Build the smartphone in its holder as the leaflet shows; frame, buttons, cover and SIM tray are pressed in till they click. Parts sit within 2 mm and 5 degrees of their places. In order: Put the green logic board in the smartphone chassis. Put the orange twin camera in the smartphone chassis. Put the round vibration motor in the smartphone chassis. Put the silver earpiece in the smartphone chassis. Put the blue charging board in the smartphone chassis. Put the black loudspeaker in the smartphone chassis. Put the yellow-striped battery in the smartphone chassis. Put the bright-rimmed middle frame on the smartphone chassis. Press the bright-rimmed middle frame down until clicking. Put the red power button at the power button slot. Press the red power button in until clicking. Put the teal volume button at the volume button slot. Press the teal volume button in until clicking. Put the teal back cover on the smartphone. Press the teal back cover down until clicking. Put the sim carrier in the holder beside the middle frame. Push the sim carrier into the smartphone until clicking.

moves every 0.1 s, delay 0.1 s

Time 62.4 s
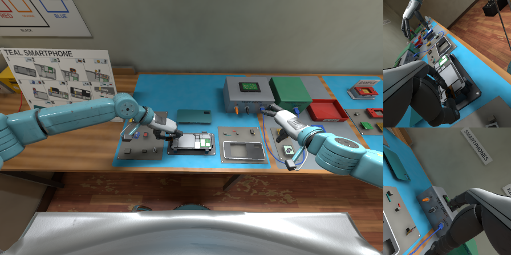C558 R574617324506590543464461585096t515488623i521606624m504606625e633559237 L481636320503600500400503494013t517473607i518434608m506456564e398569284 E500558

L554500507500503500500
L553503507500502500500
L549505507500502500500
L537507505
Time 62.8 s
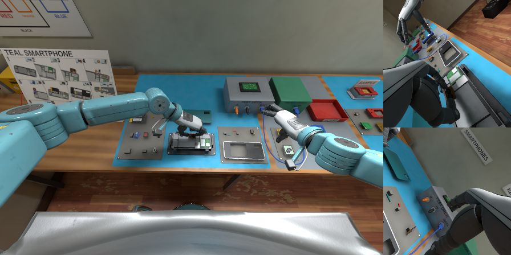C558 R574617324506590543464461585096t515488623i521606624m504606625e633559237 L504636324503600499400503498013t517473607i518434608m506456564e417572294 E500558

L524508504
L512507502501501499500
L505504501
hold
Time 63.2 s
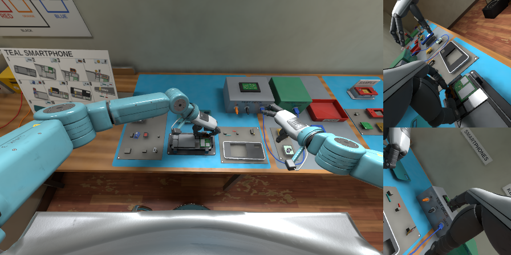C558 R574617324506590543464461585096t515488623i521606624m504606625e633559237 L515639325503600499400503500013t517473607i518434608m506456564e429575296 E500558

L500500500
hold
hold
L500501500499498501500
L500501501498496501500
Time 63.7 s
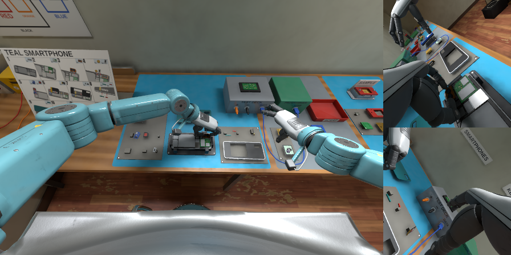C558 R574617324506590543464461585096t515488623i521606624m504606625e633559237 L516639325503600499400503500013t517473607i518434608m506456564e429575296 E500558

L500501501498495501500
L500502501499496501500
L500503500499497501500
L500503500t500498499i500503499e501498501
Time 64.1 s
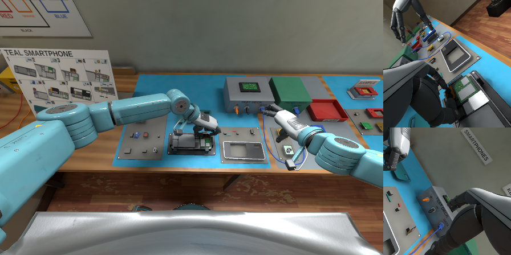C558 R574617324506590543464461585096t515488623i521606624m504606625e633559237 L516640326502600497400501494013t517473607i518434608m506456564e430575296 E500558

L500503500t500499500i500501500
Lt500501500i500499500
Lt500502500i500498500
Lt500503500i500497500
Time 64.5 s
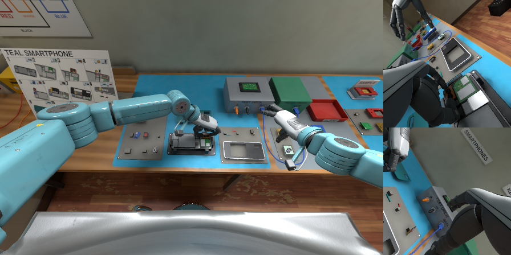C558 R574617324506590544464461585096t515488623i521606624m504606625e633559238 L516641326501600496400501493013t517473607i517434608m506456564e430575296 E500558

hold
hold
hold
hold
L500495500
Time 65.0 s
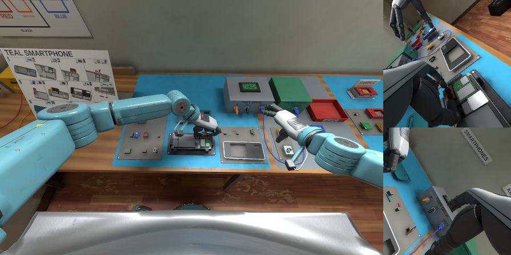C558 R574617324506590543464461585096t515488623i521606624m504606625e633559237 L516641326501600496400501493017t517476607i517431608m506456564e430575296 E500558

L499489500500499500500
L495485503500497500500i500499500m500500503
L489485506500495499500t500497500i500503500m500500510
L479488510500490499500t500495500i500505500
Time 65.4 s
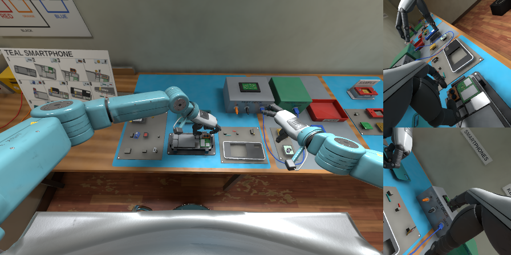C558 R574617324506590544464461585096t515488623i521606624m504606625e633559237 L514636326501600497401501490018t517476607i517431608m506456566e428573296 E500558

L469491514501484500500i500505500
L463493517501481500500t500497500i500505500
L461496518501481499500t500498500
L461499518501481499500t500498500i500502500e470495490
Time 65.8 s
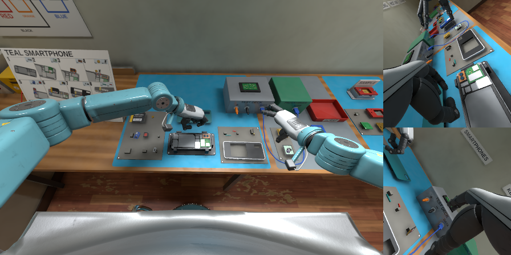C558 R574617324506590544464461585096t515488623i521606624m504606625e633559237 L501633333503600498405502467010t517471607i518437608m506456574e416571294 E500558

L461500518500481500500t500497500
L461501518500481500500t500500499i500502499
L461502518501480500500t501498498i501504498m500500497
L461504518501480500500t500501500i500501500m499500500
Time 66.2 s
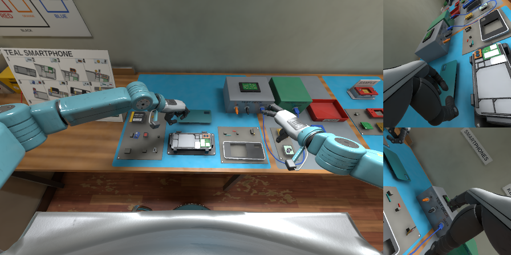C558 R574617324506590543464461585096t515488623i521606624m504606625e633559237 L484633340504600500418503442007t517469606i518439607m506456574e405569289 E500558

L462504519501481500500t500498500i500501500m500500499
L462506518501481500500t500500501i500498501m500500502
L461508518501480501500
L462511518501480501500
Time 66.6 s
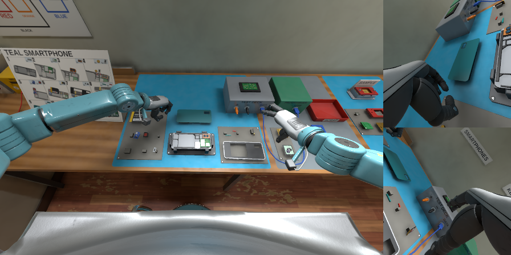C558 R574617324506590543464461585096t515488623i521606624m504606625e633559237 L468635348504600502438504421005t518468606i518439608m506456574e397570284 E500558

L464514517501482501500
L473515513501487500500
L482515508501491500500
L491511504
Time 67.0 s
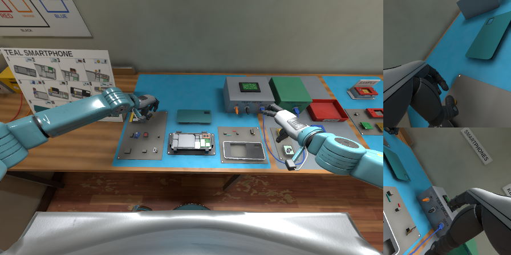C558 R574617324506590543464461585096t515488623i521606624m504606625e633559237 L454640354503600504458504409006t518468606i518438608m506456574e395573280 E500558

L497505502501498500500
L499502501
hold
hold
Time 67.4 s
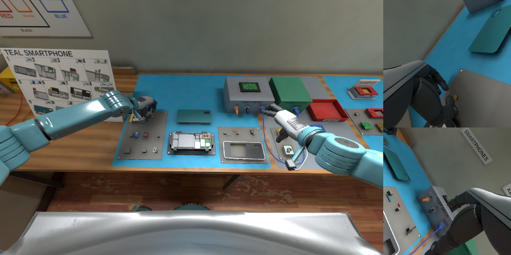C558 R574617324506590543464461585096t515488623i521606624m504606625e633559237 L453643355503600505461505408006t518468606i518438608m506456574e395575279 E500558

hold
L501508500
L501515500500501501500
L501515500e506503503
L500510501
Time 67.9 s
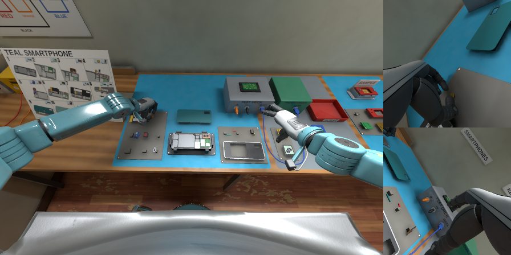C558 R574617324506590543464461585096t515488623i521606624m504606625e633559237 L453646355502600504461505408006t518468606i518438608m506456574e397576279 E500558

L500505501
hold
hold
Lt500497500i500503500
Lt500495500i500505500
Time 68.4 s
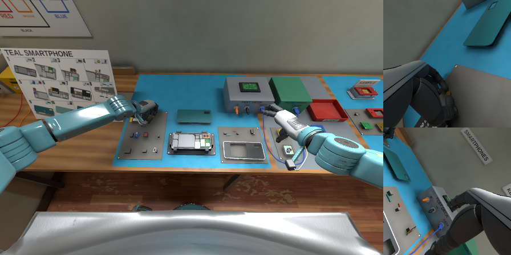C558 R574617324506590543464461585096t515488623i521606624m504606625e633559237 L453649355502600505460505408006t518468606i518438608m506456574e398576279 E500558

Li500505500
L500501500i500505500
Lt500501499i500501499
Lt501499498i501503498m500500497
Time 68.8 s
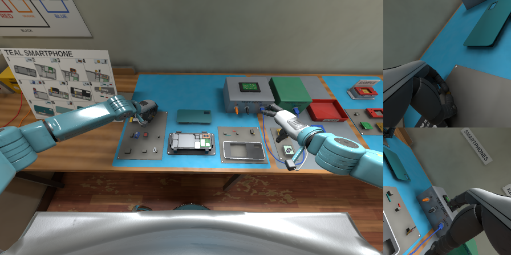C558 R574617324506590543464461585096t515488623i521606624m504606625e633559237 L453649355502600505460505408001t517465607i518442608m506456574e398576279 E500558

hold
Lt500497499m500500497
Li500503499m500500497
Lm500500497
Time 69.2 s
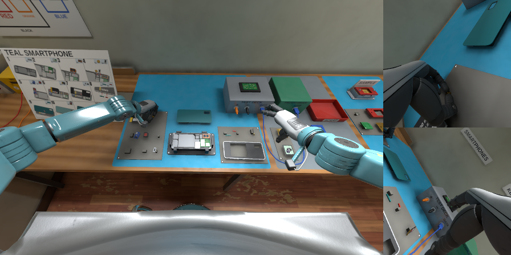C558 R574617324506590543464461585096t515488623i521606624m504606625e633559237 L453649355502600505460505408001t518465605i519443608m506456571e398577279 E500558

Lm500500497
L500500500
L500497500m500500497
L500492500
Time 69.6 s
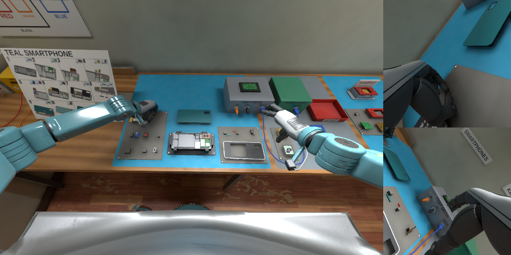C558 R574617324506590543464461585096t515488623i521606624m504606625e633559237 L453649355502600505460505408001t517465606i518443608m506456568e398577279 E500558

L505485497
L511480493500501500500m500499498
L524480486500502500500m500499500
L535481480500503500500m500500501
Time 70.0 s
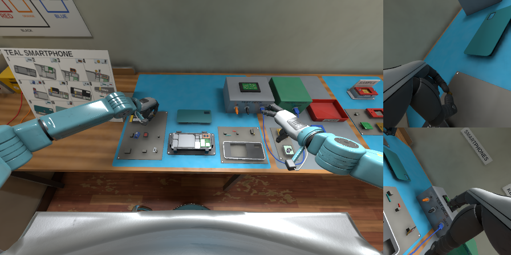C558 R574617324506590543464461585096t515488623i521606624m504606625e633559237 L456642353502600505460505409001t517465606i518443608m506456565e396575279 E500558

L542485475499503500500m500501502
L544489474499503500500m500501502
L546493474500504500500e518509507
L546496473500504500500e520510507
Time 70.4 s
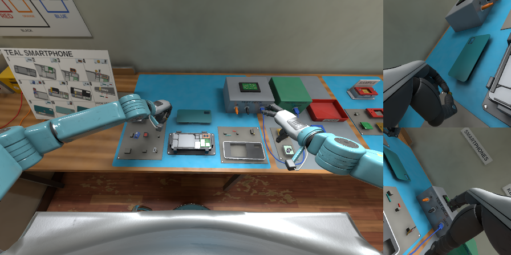C558 R574617324506590543464461585096t515488623i521606624m504606625e633559237 L472637344502600504456504410001t517465606i518443608m506456567e400578280 E500558

L545498473500504499500e523512506
L545501473500504499500e526514505
L544503474500504500500e529514505
L542505475500503500500e530514503
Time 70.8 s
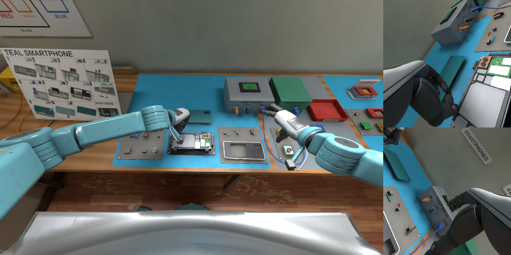C558 R574617324506590543464461585096t515488623i521606624m504606625e633559237 L491636333503600504451505413000t517465606i518443608m506457567e409583283 E500558

L532507481500502500500
L520509488
L510507494500501500500
L504504498
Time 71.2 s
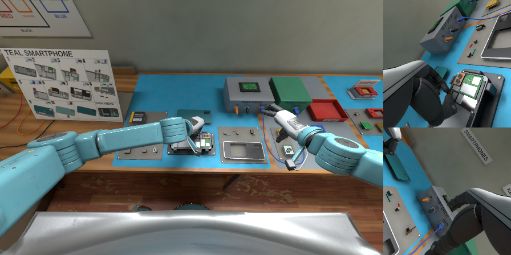C558 R574617324506590543464461585096t515488623i521606624m504606625e633559237 L506639324503600504448505415000t517465606i518443608m506457567e420588284 E500558

L501501499
hold
hold
hold
L499501500501500498500
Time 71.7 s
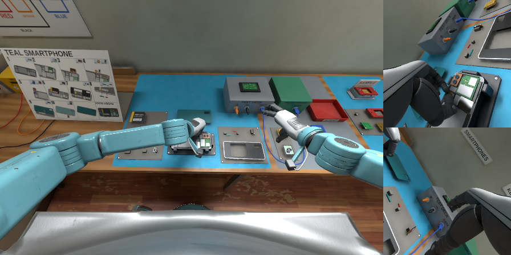C558 R574617324506590543464461585096t515488623i521606624m504606625e633559237 L506639324503600504448505415000t517465606i518443608m506457567e421588283 E500558

L499501500502500497500
L499501500502500496500
L499501500502500496500
L500503500
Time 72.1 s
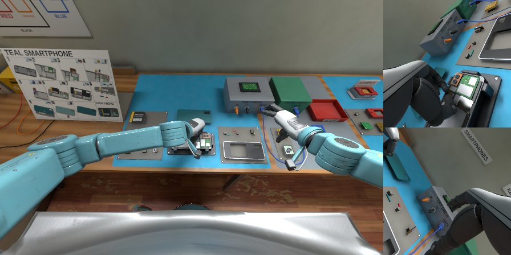C558 R574617324506590543464461585096t515488623i521606624m504606625e633559237 L506640324506600506448509415000t517465606i518443608m506457567e419589282 E500558

L500504500t500499500i500502500
L500503500500500499500i500501500
Lt500501500i500499500
Lt500502500i500498499
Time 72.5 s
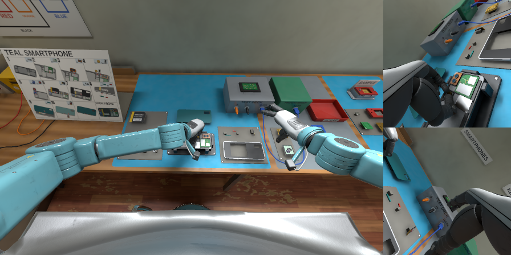C558 R574617324506590543464461585096t515488623i521606624m504606625e633559237 L506641324509599507448511415000t517465606i518443608m506457567e418590281 E500558

Lt500503500i500498499
Li500498500
hold
hold
L500496500t500502501
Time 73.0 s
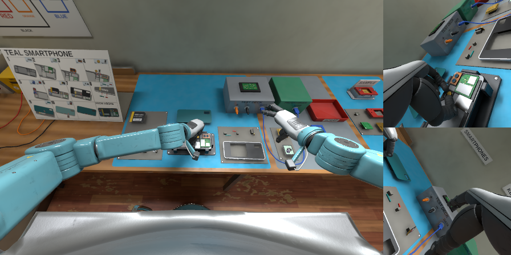C558 R574617324506590543464461585096t515488623i521606624m504606625e633559237 L506641324509599507448511415004t517467605i518441608m506456567e418590280 E500558

L500493500
L497490500t500500501i499498500m500500502
L493489498500499500500t500501500i499495500m500500504
L482490495500496501500t500503500i499495500m500500505
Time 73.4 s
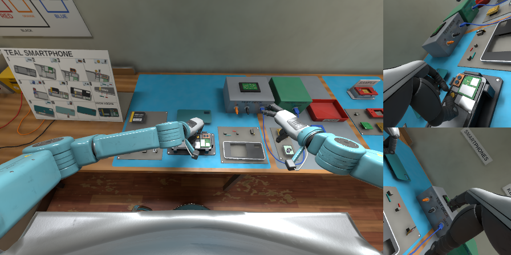C558 R574617324506590543464461585096t515488623i521606624m504606625e633559237 L505638324509599508448511415006t517469607i518439608m506457569e417589281 E500558

L471492492499493501500m500500502
L464496490499491502500i500498500m500500502e474495489
L462499490499490502500m500500502
L462501490498490502500
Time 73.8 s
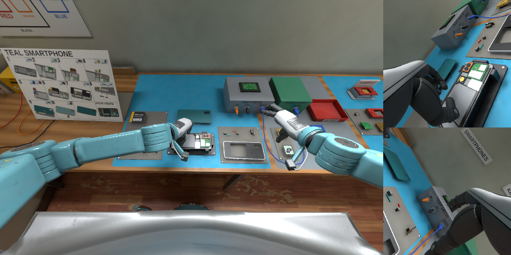C558 R574617324506590544464461585096t515488623i521606624m504606625e633559237 L493635320506599508457510410011t517472606i518435608m506457573e409588278 E500558

L462502490498491501500
L462504490499491501500
L462506490499491502500
L463508491498491502500e477491483
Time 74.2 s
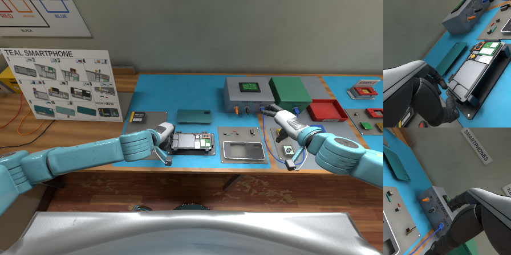C558 R574617324506590543464461585096t515488623i521606624m504606625e633559237 L476636316504600506470507405011t517472606i518434608m506457574e398586270 E500558

L465511492498491502500e478490485
L473513493499493501500
L482514495499496501500
L490510497
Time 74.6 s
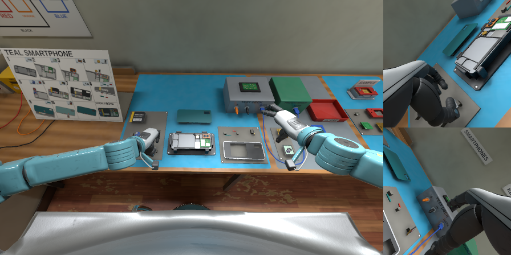C558 R574617324506590543464461585096t515488623i521606624m504606625e633559237 L463641312502600504481505402011t517472606i518434608m506457574e389583263 E500558

L495506499500499500500
hold
hold
hold
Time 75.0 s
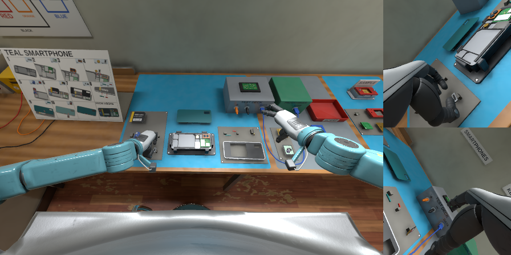C558 R574617324506590543464461585096t515488623i521606624m504606625e633559237 L461643312501600504482504402011t517472606i518434608m506457574e388583261 E500558

L500508500500499500500
L500515500
L500516500500499501500
L500511500
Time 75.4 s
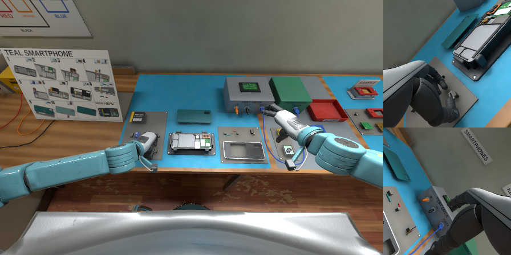C558 R574617324506590543464461585096t515488623i521606624m504606625e633559237 L461647312501600504483504402011t517472606i518434608m506457574e389584260 E500558

L500506500
hold
hold
Lt501498501i500503500
Lt500495501i500505500
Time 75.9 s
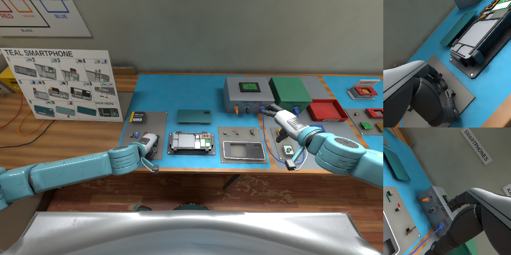C558 R574617324506590544464461585096t515488623i521606624m504606625e633559238 L461649312500600504484504401011t517472606i518434608m506457574e390585260 E500558

hold
Li501505500
Lt500502499i500501499
Lt501499499i501503498m500500498
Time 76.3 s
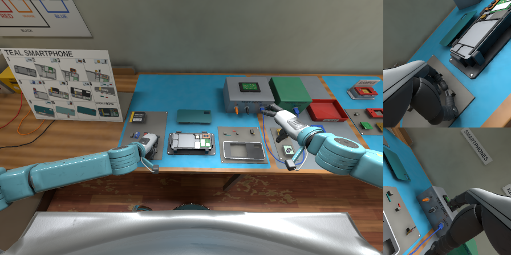C558 R574617324506590544464461585096t515488623i521606624m504606625e633559238 L461649312501600504484504401006t517468607i518438608m506457574e389585260 E500558

Lm500500497
Lt501497499i501503499m500500497
Li500504499m500500497
Lm500500497
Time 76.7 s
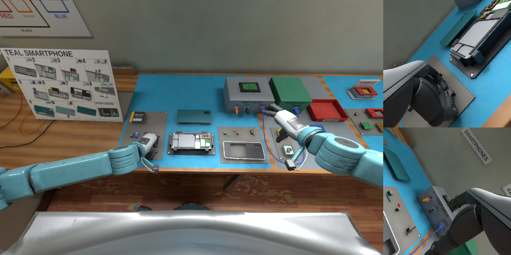C558 R574617324506590544464461585096t515488623i521606624m504606625e633559238 L461649312500600504484504401006t518468606i518438608m507457571e390585260 E500558

Lm500500497
L499501500m500500497
L499497500
L500492500m500499497
